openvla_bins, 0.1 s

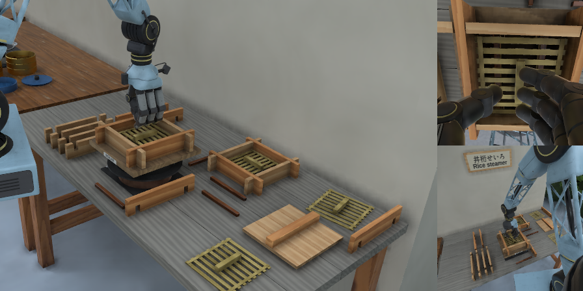R -233 -86 1525, -6 88 46, 65 39 -66, 19, tips 0 -23 175, 30 20 178, 0 20 178, -30 20 178. Base. Camera 847, 6 -88 -46

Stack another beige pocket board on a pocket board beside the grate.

114 115 141 126 128 126 34 128 128 128 128 128 128 128 128 128 128 128 128 128 128 128
